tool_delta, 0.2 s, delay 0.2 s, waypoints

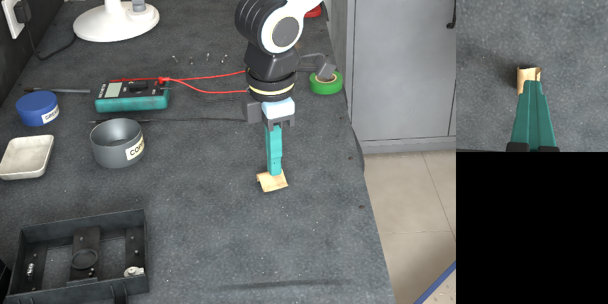R 21 577 758, -1 100 6, 26 6 -96, 0. Camera 618, -5 58 81, 100 9 0

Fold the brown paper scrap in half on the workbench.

R500487514494500499501
